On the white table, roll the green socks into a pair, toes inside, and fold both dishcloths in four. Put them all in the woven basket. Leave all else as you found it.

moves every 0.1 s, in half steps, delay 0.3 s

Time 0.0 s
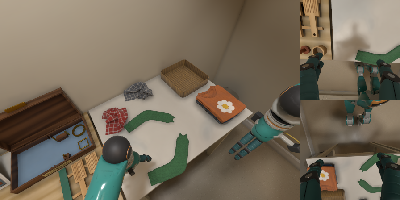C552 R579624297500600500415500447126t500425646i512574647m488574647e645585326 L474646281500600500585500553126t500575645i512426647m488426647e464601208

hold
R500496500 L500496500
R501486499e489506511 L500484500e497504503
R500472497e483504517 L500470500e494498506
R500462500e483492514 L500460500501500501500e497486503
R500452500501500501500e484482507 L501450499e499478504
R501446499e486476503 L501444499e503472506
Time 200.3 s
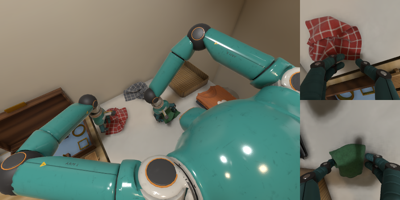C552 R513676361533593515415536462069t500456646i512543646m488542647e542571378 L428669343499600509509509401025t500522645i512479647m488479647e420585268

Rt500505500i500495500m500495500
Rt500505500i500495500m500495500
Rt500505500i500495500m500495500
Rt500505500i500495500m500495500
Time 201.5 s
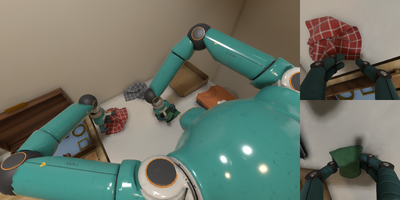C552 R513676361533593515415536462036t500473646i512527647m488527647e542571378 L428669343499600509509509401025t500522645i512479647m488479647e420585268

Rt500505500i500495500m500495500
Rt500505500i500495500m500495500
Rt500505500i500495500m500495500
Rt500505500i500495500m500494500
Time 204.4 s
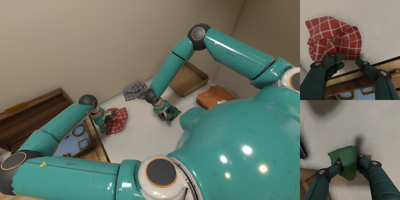C552 R514676361533593515415536462006t500487647i512508648m488512648e542571378 L428669343499600509509509401025t500522645i512479647m488479647e420585268

R503502500
R502502501
R502502501
R502502501
R502502501
R502502501
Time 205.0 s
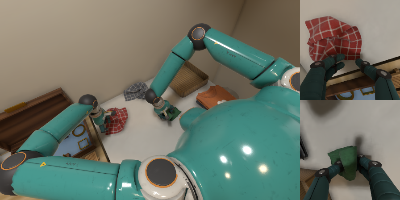C552 R514676361533593515415536462006t500487647i512508648m488512648e543571378 L428669343499600509509509401025t500522645i512479647m488479647e420585268

R502502501
R502502501
R502502501
R503502500
R503502500
R502502501
hold
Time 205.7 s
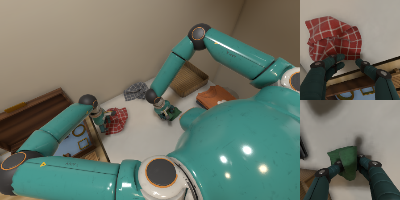C552 R515677361533593515415536462006t500487647i512508648m488512648e543571378 L428669343499600509509509401025t500522645i512479647m488479647e420585268

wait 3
R503484502498500506500
R505464504495500509500
R506450505495500513500
R508444503493500515500
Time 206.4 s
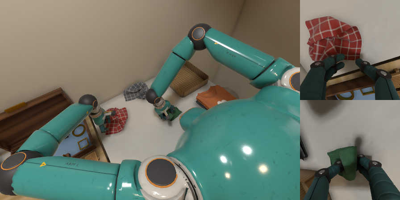C552 R515677361533593514415536462006t500487647i512508648m488512648e544570379 L428669343499600509509509401025t500522645i512479647m488479647e420585268

R511436506491500518500e558442523
R512428507490500523500
R512426507489500524500
R514430508489500524500
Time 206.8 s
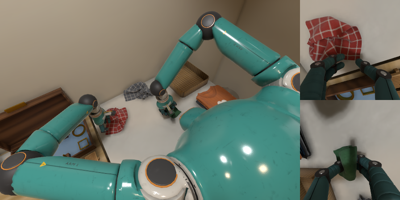C552 R517665362522597510411524460006t500487647i512508648m488512648e555559385 L428668343499600509509509401025t500522645i512479647m488479647e420585268

R512442507491500518500t500514494i500488495
R509456505494500511500e551474507
R504476501496502505500
R500492500
